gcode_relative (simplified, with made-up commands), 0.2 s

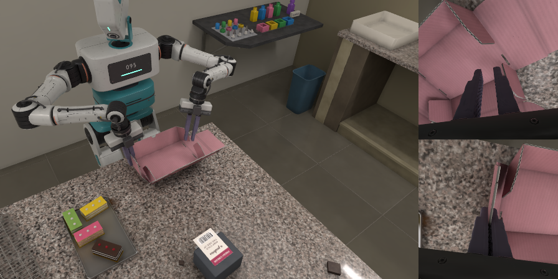R 459 -187 95, 0 11 -99, 2 99 11, 2. L 471 84 94, 15 -31 -94, 50 85 -20, 19. Base. Camera 1323 -550 1044, -56 49 -67, 62 78 6

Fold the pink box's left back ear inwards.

T1 G91 G1 X0.0 Y0.0 Z0.0 A0.0 B0.0 C0.0 S0.0
T2 G91 G1 X-2.0 Y1.4 Z15.2 A3.9 B-0.1 C-7.6 S30.3
